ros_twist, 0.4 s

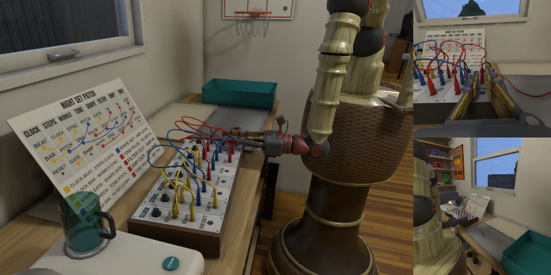R 553 182 927, 95 -31 0, -31 -95 2, 17. Base. Camera 687 1012 1318, -7 -90 -42, -100 8 0

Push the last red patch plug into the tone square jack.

twist: {linear: {x: -0.088, y: 0.028, z: 0.005}, angular: {x: 0.00, y: 0.00, z: 0.00}}
gripper: {position: 0.017}
cmd_vel: {linear: {x: 0.000, y: 0.000}, angular: {z: 0.000}}
